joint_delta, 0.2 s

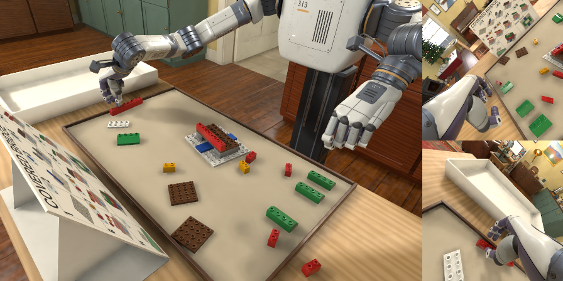R joints 59 28 -43 66 13 -110 93, 664 -370 55, -1 0 -100, 12 -99 0, 22, tips 15 28 124, 24 65 125, 6 66 125, -10 40 66, -22 39 60. L joints 77 75 -68 118 71 -69 35, 521 316 180, 0 0 -100, -98 18 0, 15, tips 17 -26 106, 17 -68 108, 6 -43 74, -10 -40 66, -22 -39 59. Torso joints 653. Base. Camera 1029 460 519, -57 -57 -59, -72 69 3

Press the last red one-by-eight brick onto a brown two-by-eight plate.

R502498499494500508495499t500500500i500499500m500500500r500500500l500500500 L500500500500500500500501t500500500i500500500m500500500r500499500l500500500
